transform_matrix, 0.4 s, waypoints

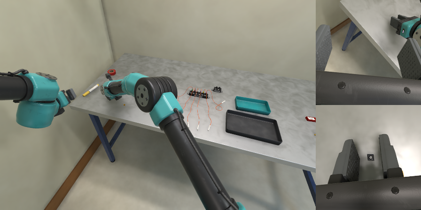R 841 152 26, 55 50 -67, 68 -73 1, 31. L 579 293 247, 88 10 -47, 21 -96 18, 94. Camera 51 -14 655, 71 -13 -69, -17 -98 0
right matrix: 0.486 0.678 0.551 0.841 0.456 -0.735 0.502 0.152 0.746 0.008 -0.666 0.026; gripper: 0.031
left matrix: 0.430 0.207 0.879 0.579 0.255 -0.962 0.102 0.293 0.866 0.180 -0.466 0.247; gripper: 0.094

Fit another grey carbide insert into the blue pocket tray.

right matrix: 0.493 0.667 0.558 0.841 0.448 -0.745 0.494 0.152 0.746 0.007 -0.666 0.024; gripper: 0.025
